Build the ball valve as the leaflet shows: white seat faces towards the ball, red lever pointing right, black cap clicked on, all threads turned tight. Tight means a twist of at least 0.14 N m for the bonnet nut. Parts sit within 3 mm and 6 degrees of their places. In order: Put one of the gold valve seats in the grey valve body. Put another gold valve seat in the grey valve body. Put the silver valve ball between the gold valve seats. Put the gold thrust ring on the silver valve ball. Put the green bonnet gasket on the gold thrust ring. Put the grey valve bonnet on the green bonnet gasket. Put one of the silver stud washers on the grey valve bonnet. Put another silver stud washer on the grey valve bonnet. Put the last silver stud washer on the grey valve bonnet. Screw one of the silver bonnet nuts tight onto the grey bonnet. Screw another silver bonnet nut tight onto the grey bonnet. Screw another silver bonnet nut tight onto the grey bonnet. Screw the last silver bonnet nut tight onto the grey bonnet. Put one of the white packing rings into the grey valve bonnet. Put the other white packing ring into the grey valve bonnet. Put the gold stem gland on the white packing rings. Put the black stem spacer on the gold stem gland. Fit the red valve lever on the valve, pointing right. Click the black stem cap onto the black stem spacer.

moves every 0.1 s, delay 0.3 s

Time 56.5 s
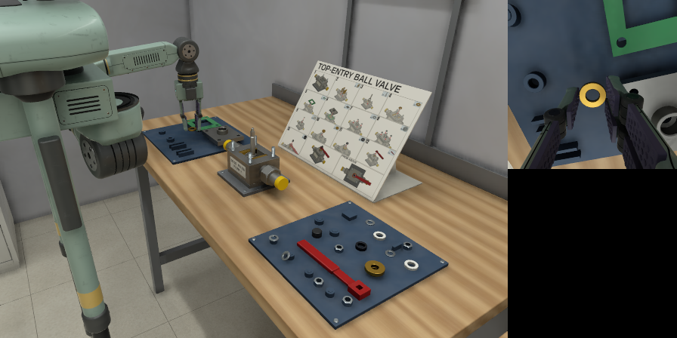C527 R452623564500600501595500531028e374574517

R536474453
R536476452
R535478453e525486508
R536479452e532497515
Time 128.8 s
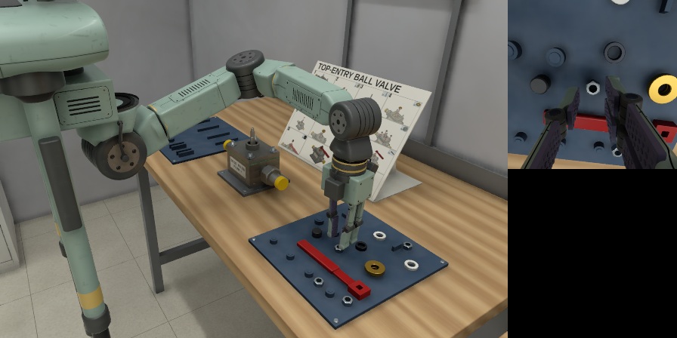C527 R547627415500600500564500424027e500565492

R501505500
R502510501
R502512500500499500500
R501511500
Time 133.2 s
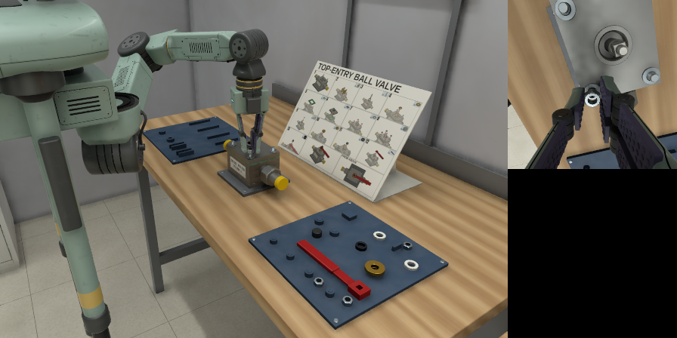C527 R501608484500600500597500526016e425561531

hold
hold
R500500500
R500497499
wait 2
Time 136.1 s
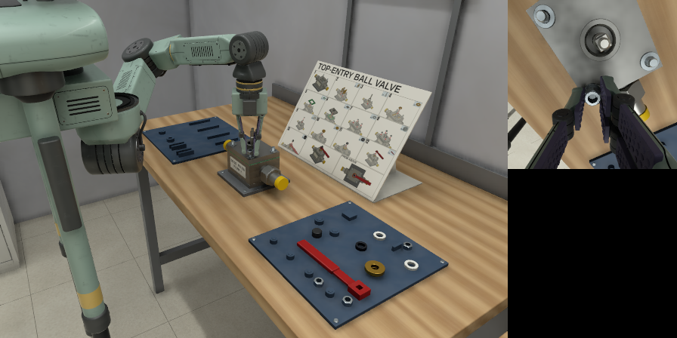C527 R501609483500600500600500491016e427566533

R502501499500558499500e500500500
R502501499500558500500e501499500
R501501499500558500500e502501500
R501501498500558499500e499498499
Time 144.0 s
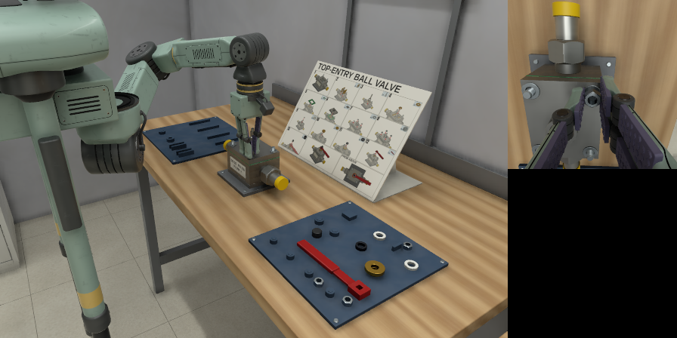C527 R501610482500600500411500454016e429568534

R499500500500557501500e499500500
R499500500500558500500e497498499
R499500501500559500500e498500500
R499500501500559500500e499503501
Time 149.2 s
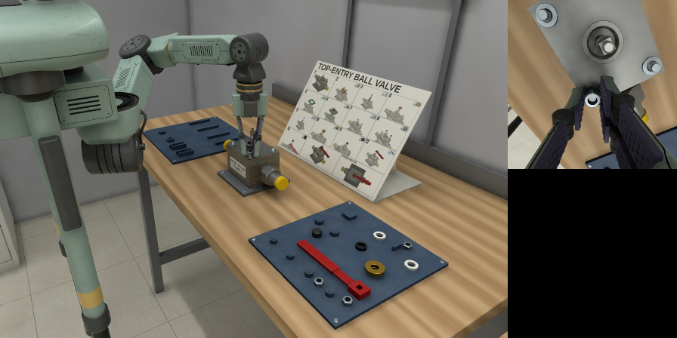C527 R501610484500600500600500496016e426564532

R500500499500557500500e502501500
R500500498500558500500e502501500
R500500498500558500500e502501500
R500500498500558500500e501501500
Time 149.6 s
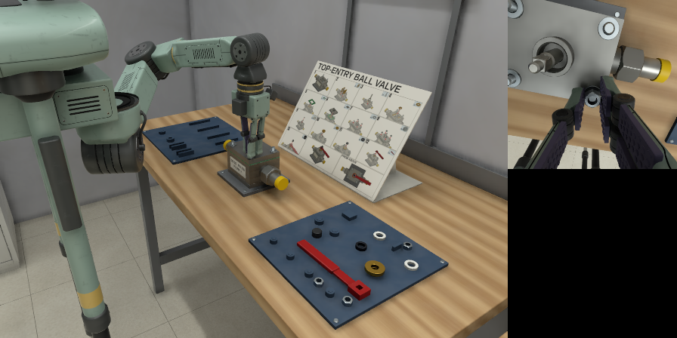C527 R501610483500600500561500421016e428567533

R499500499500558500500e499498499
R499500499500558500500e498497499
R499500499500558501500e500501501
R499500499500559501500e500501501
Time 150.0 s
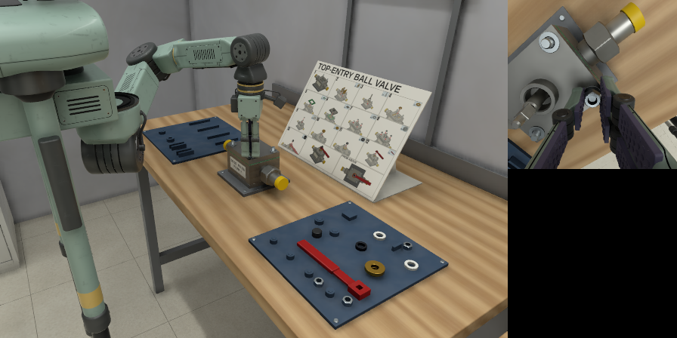C527 R501610483500600500478500402016e429568534

R499500499500559500500e502502500
R499500499500557500500e500502501
R499500500500557500500e498498499
R498500500500557500500e498498499
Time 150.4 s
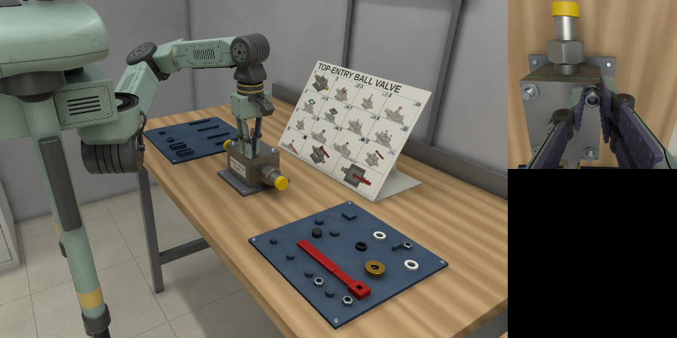C527 R501610482500600500411500455016e429568534

R499500500500559500500e500501500
R499500500500559500500e500499499
R499500501500559500500e499497498
R499500501500558500500e500501500
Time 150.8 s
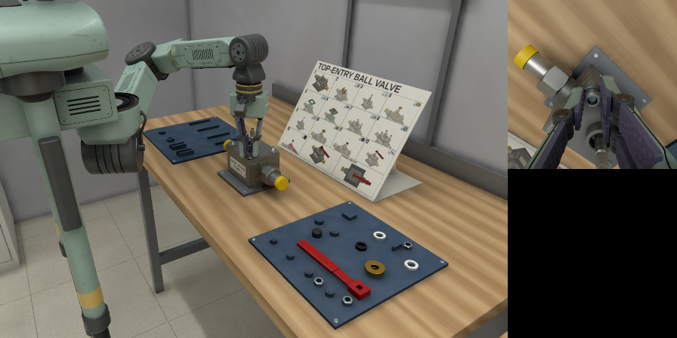C527 R500610482500600500407500538016e428568534

R499500501500558500500e501500499
R500500501501558500500e504508502
R500500500501538500500
R500500500500516500500
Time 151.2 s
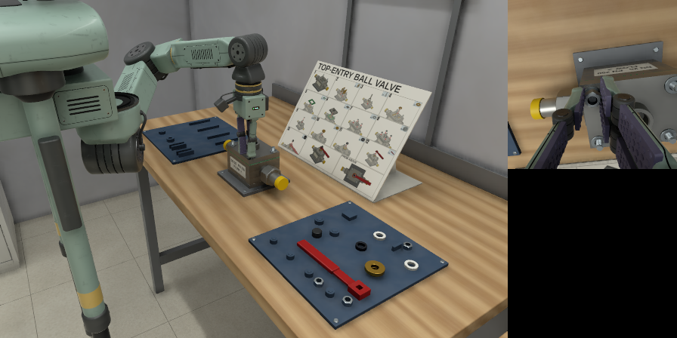C527 R500610483500600500469500595016e428568534

hold
hold
R500500500500499500509
hold
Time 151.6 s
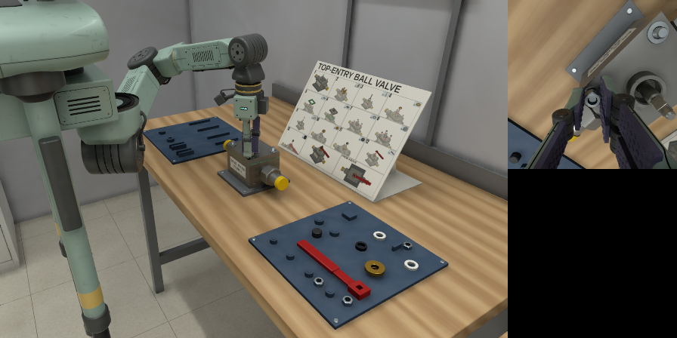C527 R500610483500600500526500596016e429571535

hold
hold
R500500500500499500500
R500500499500482500500
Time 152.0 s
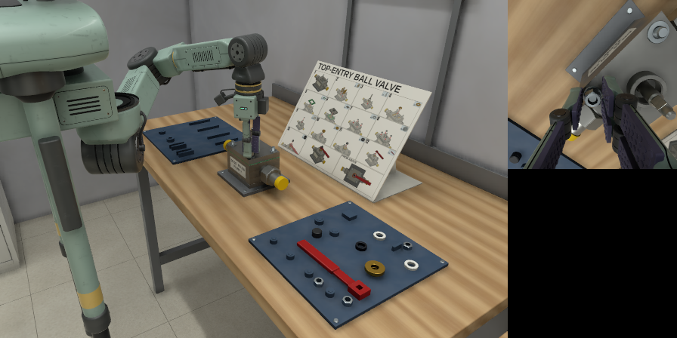C527 R500610483500600500526500597024e429571535

R500500499500460500500
R500500499500448500500e487469490
R500499499500446500500
R500499499500445500500e494484494
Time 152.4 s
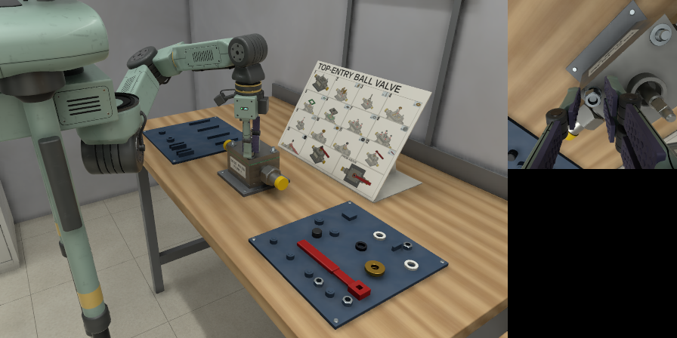C527 R500610483500600500515500599025e428570534

R501500499499446499500e499497498
R502501500499446499500e500499499
R501500500500445500500e502501501
R501499500500445500500e504505502
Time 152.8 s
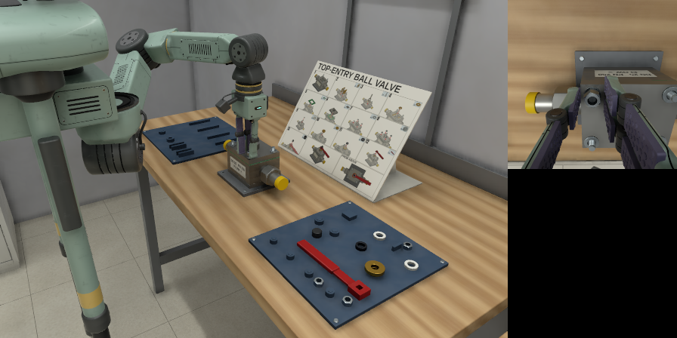C527 R500610482500600501439499579025e424559530

R501500500500446500500e500498499
R501500500500445500500e500499500
R501500500500446500500e502504502
R501500501500445500500e500499500
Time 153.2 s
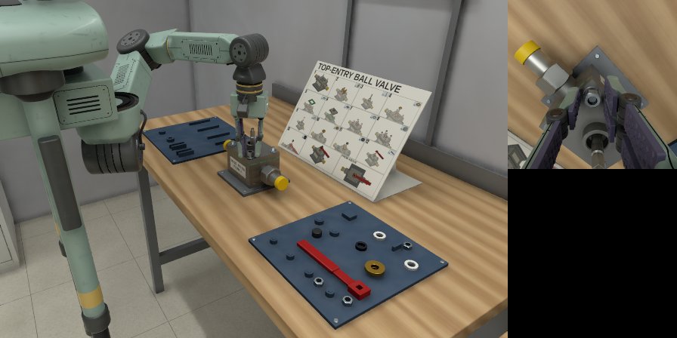C527 R501610482500600500401500510025e425559531

R501500501500445500500e499498499
R500500501500446500500e500503501
R501500501500445500500e499499500
R501500501500446499500e499498499
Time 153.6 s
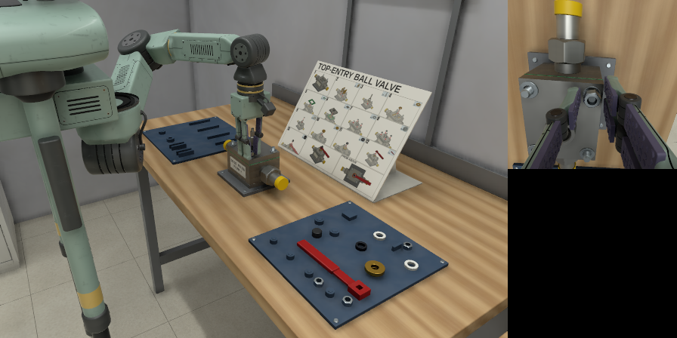C527 R501610482500600500425500433025e425559530

R500500501500445500500e500504502
R499500501500445500500e498500500
R499500501500445500500e498498499
R499500501500445500500e500504502
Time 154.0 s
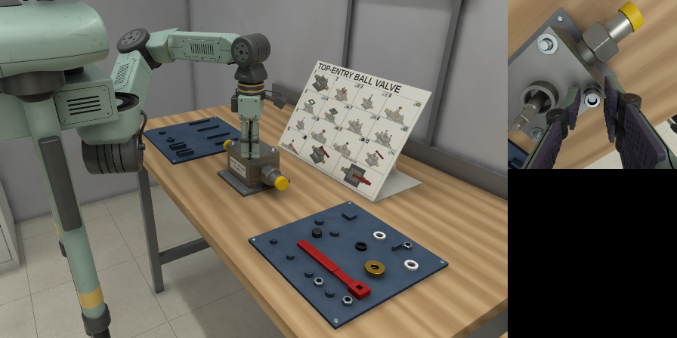C527 R501610483500600500497500400025e425558530

R499500501500445500500e498500500
R499500501500447500500e498498499
R499500500500446500500e500503501
R499500500500451500500e499500500
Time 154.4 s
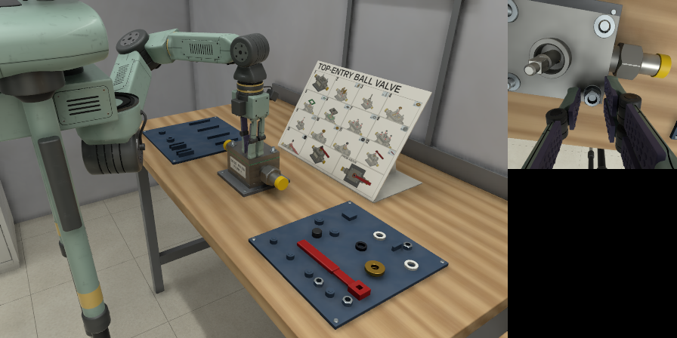C527 R501610483500600500572500431025e425559531

R499500500500457500489e497495498
R499500500500473500500e498497499
hold
hold
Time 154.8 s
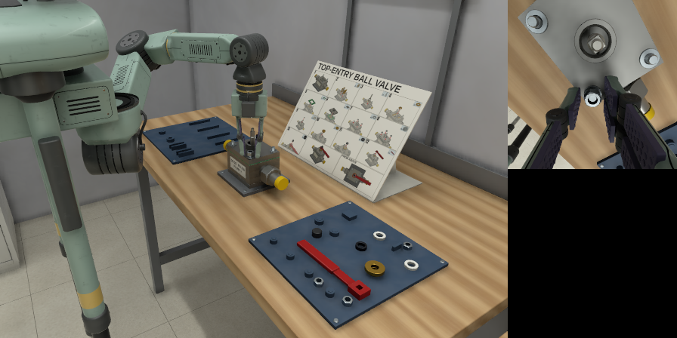C527 R501610483500600500600500502025e424559530

R500500500500502500500
R500500500500520500500
R501500500500543500500
R501500500500554500500
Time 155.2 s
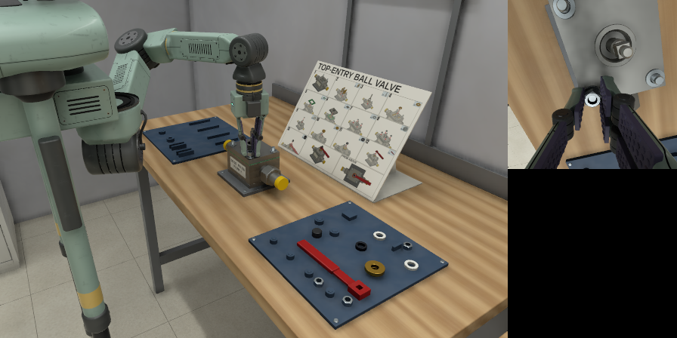C527 R500610483500600500597500526016e423558530

R501500500500557500500e509517506
R501500499500559500500e504506502
R501500499500558500500e503503501
R500500499500557500500e502501500
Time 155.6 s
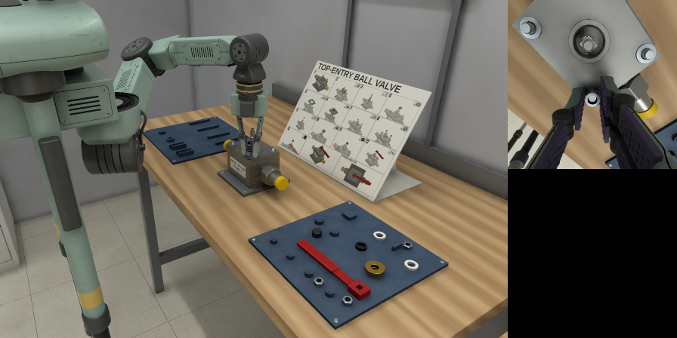C527 R501610483500600500597500474016e427566533

R500500499500558500500e501500500
R500500499500558500500e501501500
R500500498500557500500e500498499
R500500498500557500500e499496499
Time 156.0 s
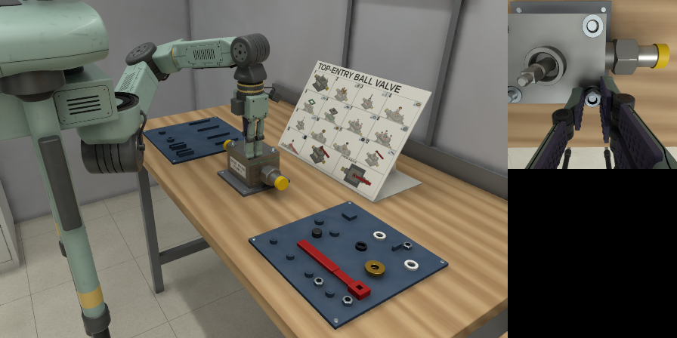C527 R501610483500600500542500409016e428568534

R499500499500558500500e501503501
R499500499500559500500e501502500
R499500499500559500500e500500500
R499500499500558500500e500500500
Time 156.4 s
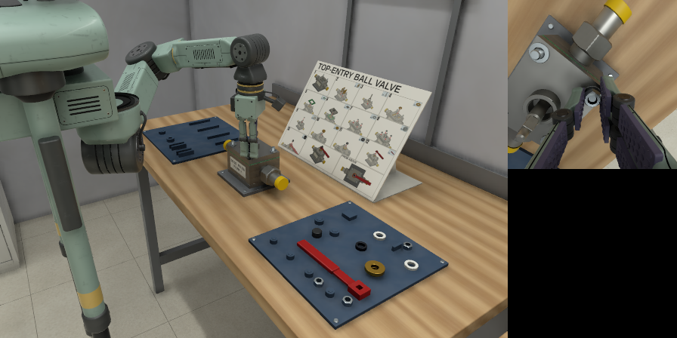C527 R501610483500600500458500409016e429567533

R499500499500558500500e499498499
R498500499500557500500e498498499
R498500500500559500500e500501500
R498500500500558500500e499500500
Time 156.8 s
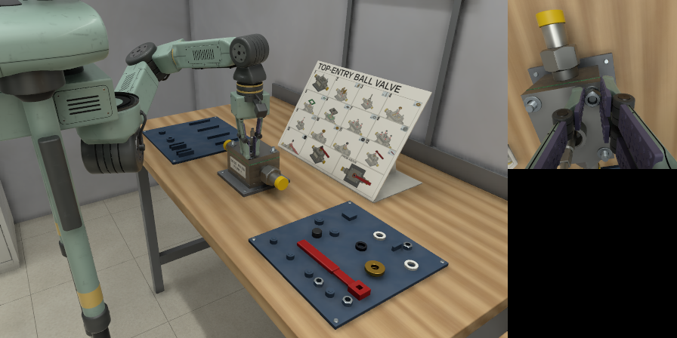C527 R501610482500600500403500475016e429568534

R499500500500558500500e498497499
R499500500501558500500e501503501
R499500501501558500500e502503500
R499500501500558501500e502505501
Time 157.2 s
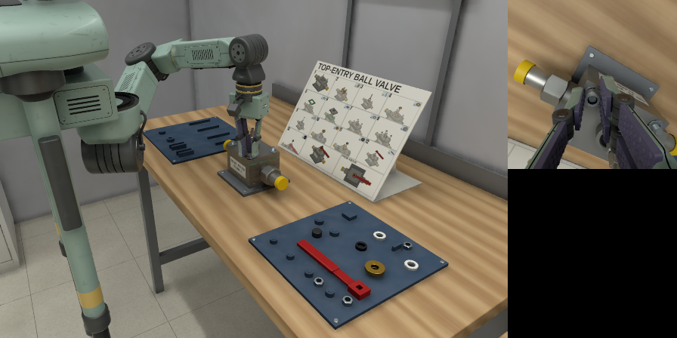C527 R500610482500600500418500558016e428568534

R499500501500557501500e501503501
R499500500500538500500
R499500500500515500500
hold
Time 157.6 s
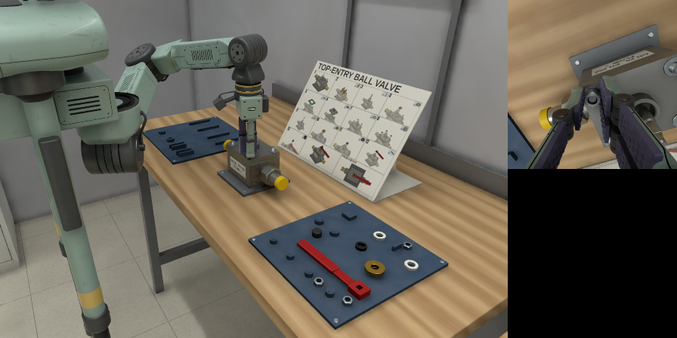C527 R500610483500600500492500600016e428569534

hold
R499500500500499500509
hold
R500500500
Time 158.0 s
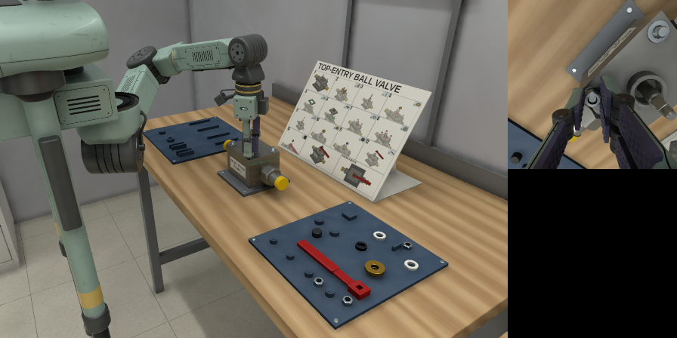C527 R500610483500600500527500596016e429570534

hold
R500500500500499501500
R500500499500482500500e495487496
R500500499500460500500
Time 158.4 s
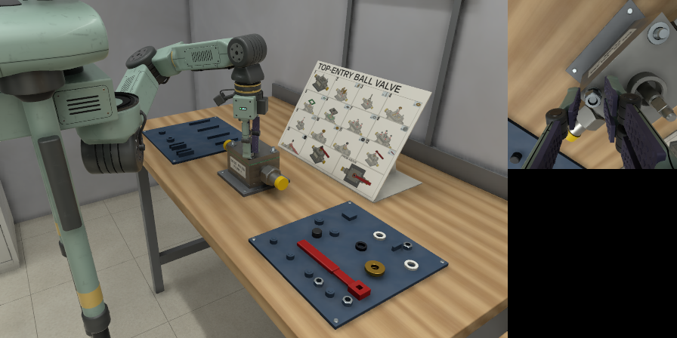C527 R500610483500600500526500597025e428571534

R500500499500448500500
R501500499500446500500
R501500499500445500500e495485494
R501499499500446499500e500500500
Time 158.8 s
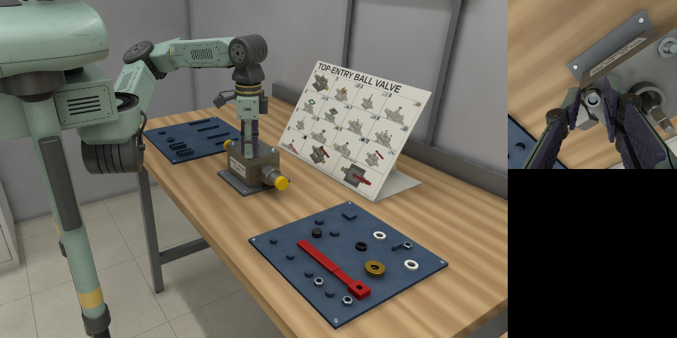C527 R500611483500600500497500600025e426565533

R501500500500444499500e501502501
R501500500500444500500e500499500
R501500500500446500500e502502501
R501500500500445500500e503506503
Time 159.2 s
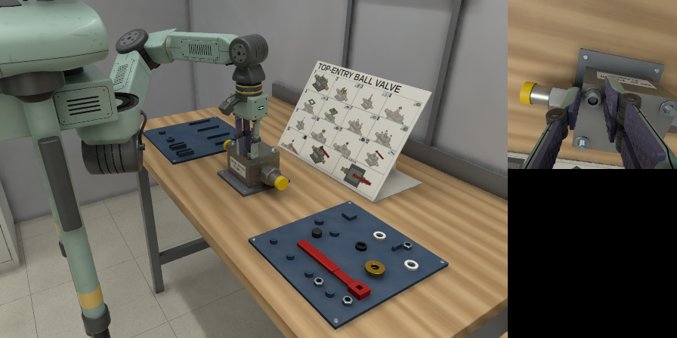C527 R500610482500600500425500567025e424559530

R501500500499445500500e500499500
R501500500499446500500e499498499
R501500501500446500500e501503501
R501500501500445500500e500500500
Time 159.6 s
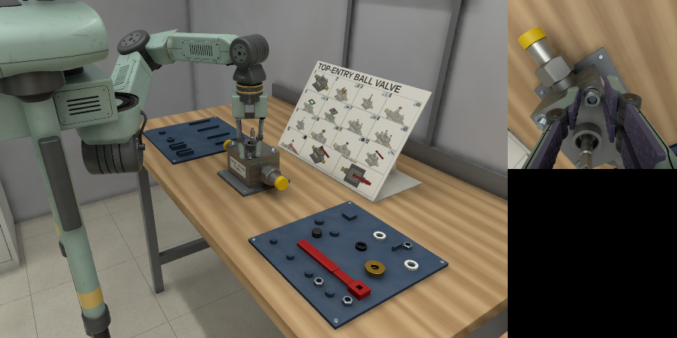C527 R501611482500600500401500489025e425560531

R501500501500445500500e500499500
R500500501500445500500e499498499
R500500501500446500500e498498499
R500500501500446500500e500502501
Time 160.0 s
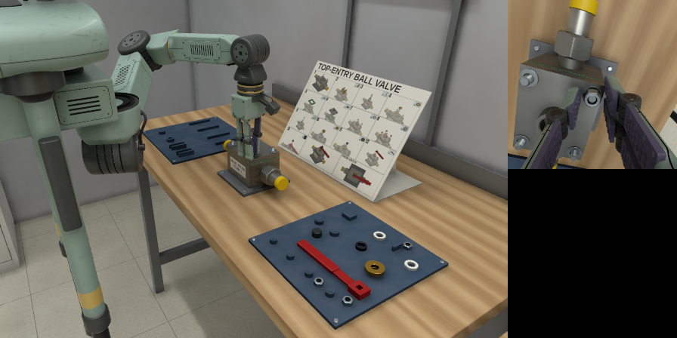C527 R501611483500600500440500420025e425559531

R500500501500445500500e499500500
R499500501500446500500e498498499
R499500501500446500500e500503501
R499500501500445500500e499501500
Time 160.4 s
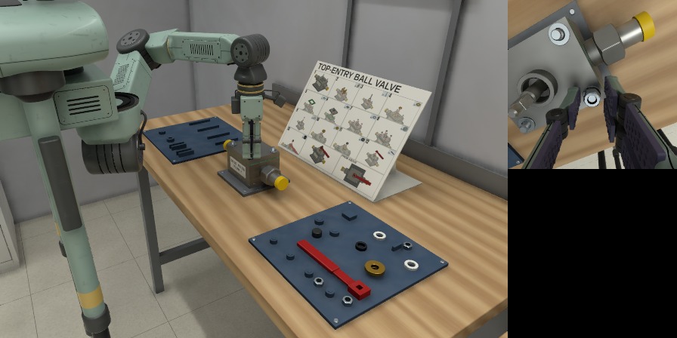C527 R501610483500600500518500402025e425559530

R499500501500446500500e498498499
R499500500500445500500e500502501
R499500500500450500500e500500500
R499500500500458500489e500502501
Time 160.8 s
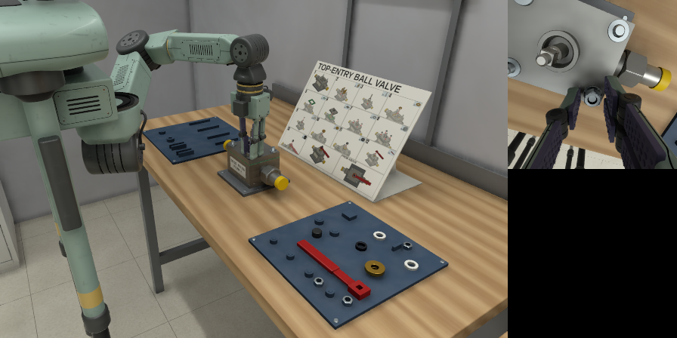C527 R501611483500600500584500446025e424559530

R499500500500474500500
R500500500500490500500
R500500500
R499500500500502500500
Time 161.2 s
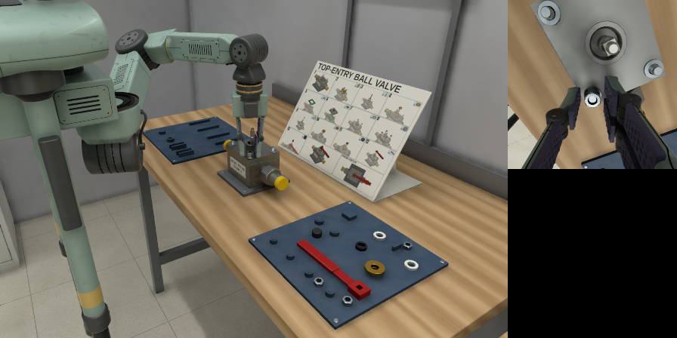C527 R500610484500600500599500517025e424559531

R500500500500520500500e506514505
R500500500500543501500
R501500500500555501500
R501500499500559500500e508515505
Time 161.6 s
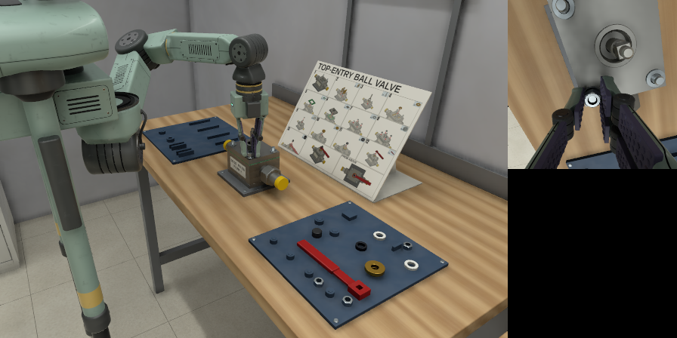C527 R500611484501600500597500525016e424559531

R501500499500558500500e501500500
R500500499500559500500e500497499
R500500499500559500500e501501500
R500500499500559500500e501501500
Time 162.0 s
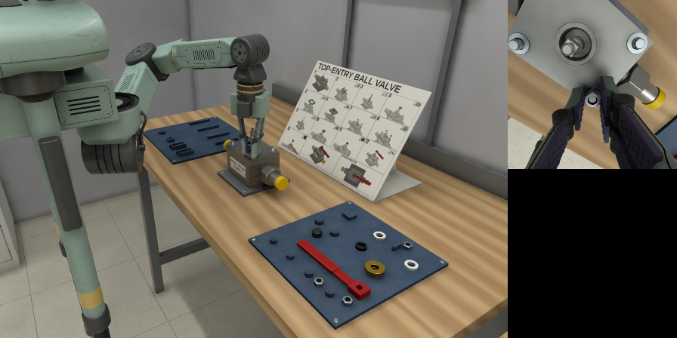C527 R501611483500600500589500454016e428568534

R500500498500558500500e502503501
R499500498500557501500e503500500
R499500499500558501500e499496499
R499500499500558500500e500503501
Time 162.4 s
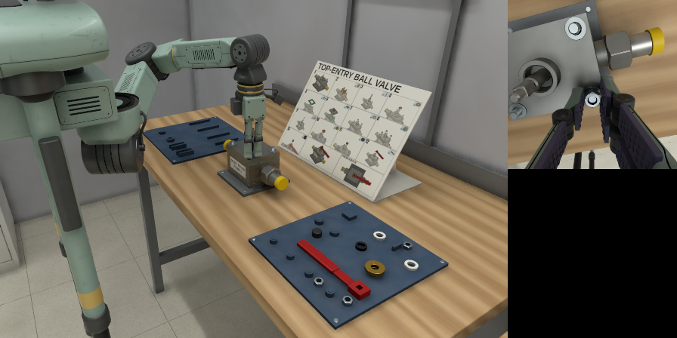C527 R501611483500600500520500402016e428568534

R499500499500557500500e501503501
R499500499500559501500e499498500
R498500499500558500500e499499499
R498500499500557500500e499501500
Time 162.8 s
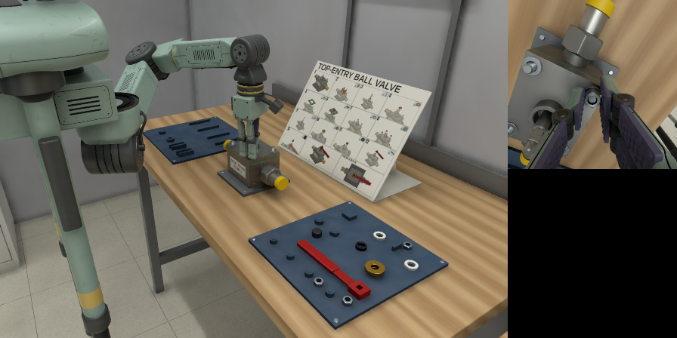C527 R501611483500600500439500421016e429568534

R498500500500559500500e498498499
R498500500500559501500e498498500
R498500500500557501500e500502501
R498500500500558500500e500502500
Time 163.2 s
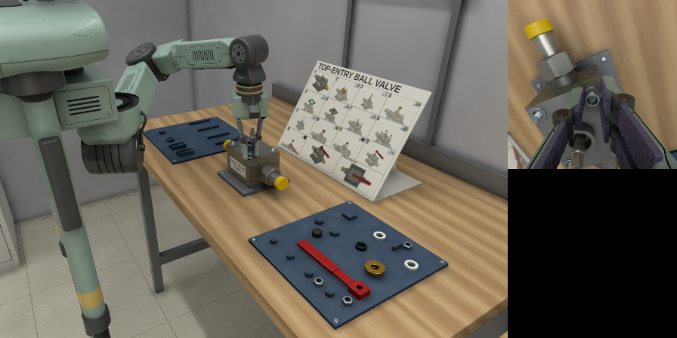C527 R501611482500600500400500495016e428568534

R499500501500559500500e500503501
R499500501500558500500e501502500
R499500501501559500500e499498499
R499500501501557500500e502504501
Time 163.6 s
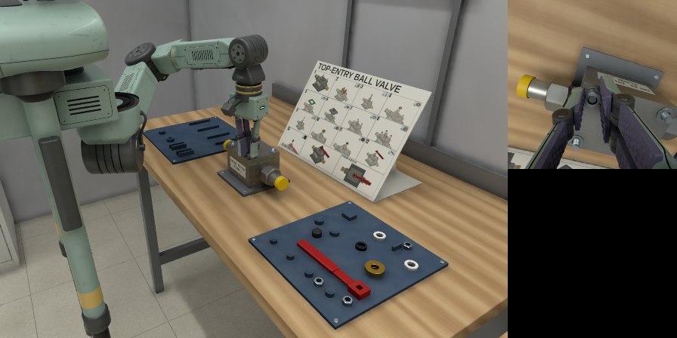C527 R500611482500600500433500574016e428568534

R499500501500539501500
R500500500500515501500
hold
R499500500500500500500
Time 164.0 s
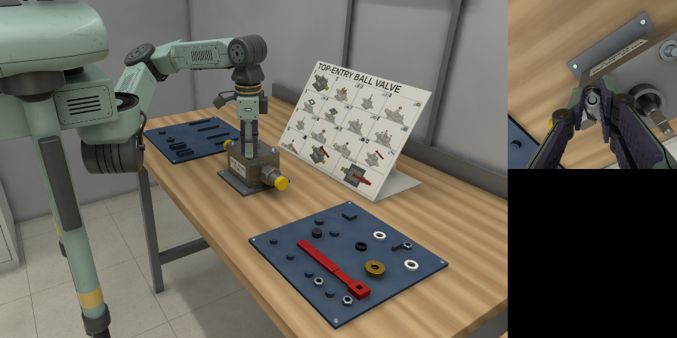C527 R500611483501600500513500599016e428569534

R499500500500500500509
hold
hold
hold
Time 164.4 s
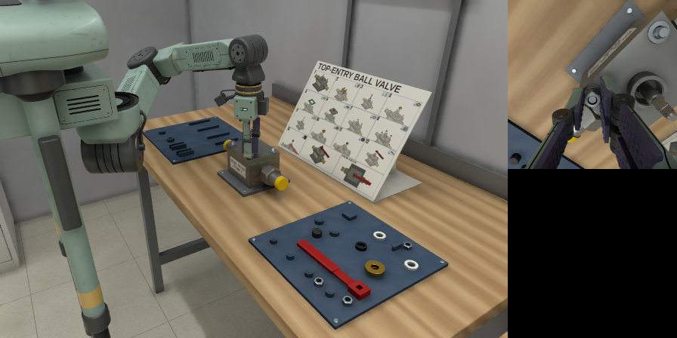C527 R500611483500600500526500597016e429571535

R500500500500498500500
R500500499500481500500
R500500499500460500500e490477493
R501500499500448500500
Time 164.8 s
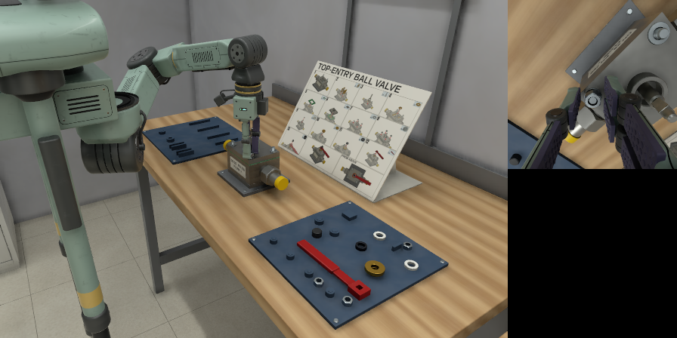C527 R500611483500600500526500596026e429571535

R501500499500447500500
R501500499500445499500e493484494
R500499499500446499500e499500500
R501500500499446500500e499498499
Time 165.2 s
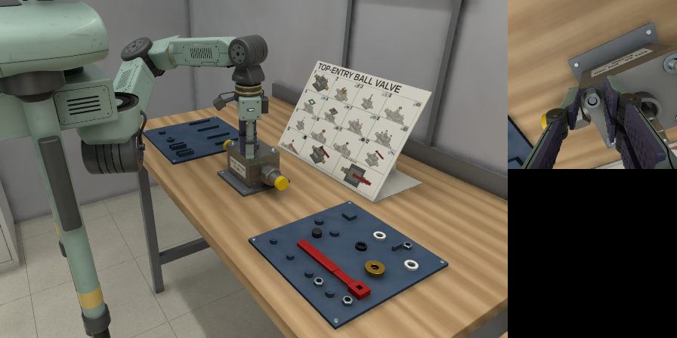C527 R500611483500600500477500597026e426563532

R501500500499446500500e500498499
R501500500500446500500e502504502
R501500500500445500500e503505502
R501500500500445500500e501500500
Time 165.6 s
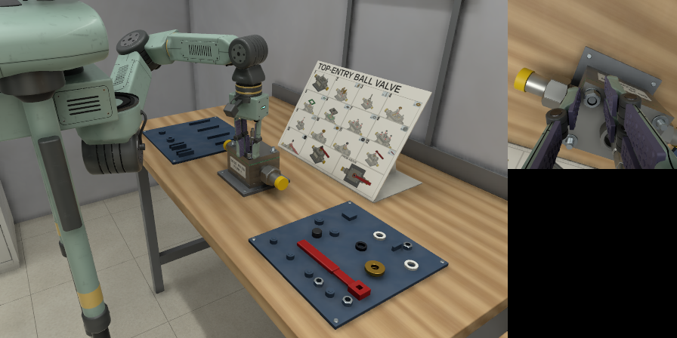C527 R500611482500600500413500549026e424559530

R501500500500446500500e501500500
R501500501500445500500e501501500
R501500501500445500500e500499500
R501500501500446500500e500500500
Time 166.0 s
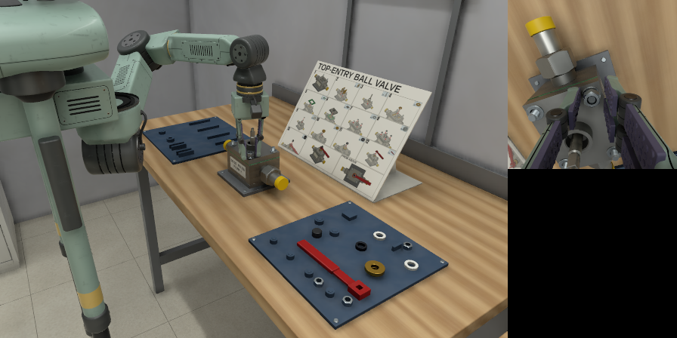C527 R501611482500600500405500470025e425559531

R500500501500445500500e498496498
R500500501500446500500e498498499
R500500501500445500500e500503502
R500500501500444500500e499500500
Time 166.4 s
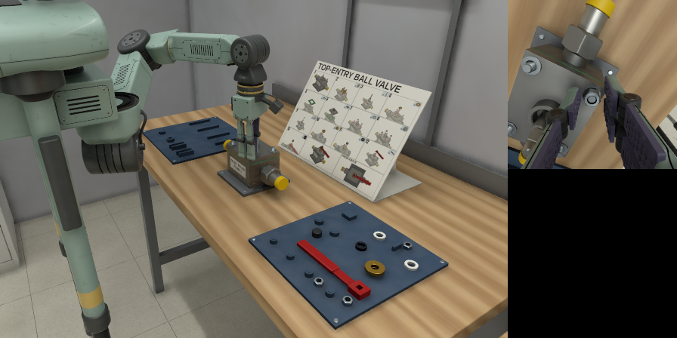C527 R501611483500600500458500409025e425559531

R500500502500446500500e498498499
R499500501500445500500e500504501
R499500501500445500500e498500500
R499500501500445500500e499500500
